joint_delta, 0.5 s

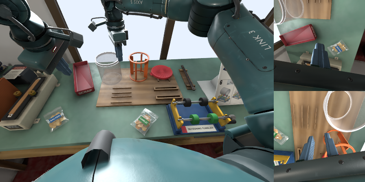R joints 108 8 -109 55 -65 88 -53, 574 -59 206, -1 1 -100, 99 12 -1, 26. L joints 139 33 -123 115 -74 67 -44, 445 129 256, 34 0 -94, -85 43 -30, 0. Torso joints 353. Base. Head -15 48. Camera 106 -20 479, 64 -17 -74, -26 -97 0

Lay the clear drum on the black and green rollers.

R500501500502500499501500 B519507541
